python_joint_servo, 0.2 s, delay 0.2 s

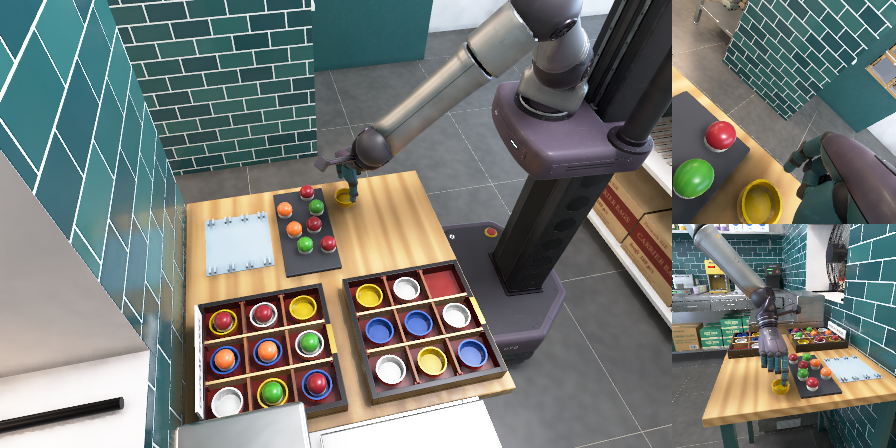R joints -43 52 -30 96 -18 44 114, 533 58 59, -1 0 -100, 21 -98 -1, 47, tips 16 4 124, 15 89 126, 6 44 74, -10 40 66, -21 39 59. Torso joints 680. Base. Camera 660 815 831, -8 -64 -77, -99 13 0
arm.servo_j([-0.746, 0.912, -0.526, 1.683, -0.320, 0.767, 1.990])
arm.gripper.move(0.047)
arm.move_thumb(0.016, 0.004, 0.124)
arm.move_index(0.015, 0.089, 0.126)
arm.move_middle(0.006, 0.044, 0.074)
arm.move_ring(-0.010, 0.040, 0.066)
arm.move_little(-0.021, 0.039, 0.059)
torso.move(0.680)
base.move(0.000, 0.000, 0.000)

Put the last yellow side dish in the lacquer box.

arm.servo_j([-0.741, 0.929, -0.527, 1.681, -0.319, 0.750, 1.995])
arm.move_thumb(0.015, 0.004, 0.124)
arm.move_index(0.015, 0.089, 0.125)
arm.move_little(-0.022, 0.039, 0.058)
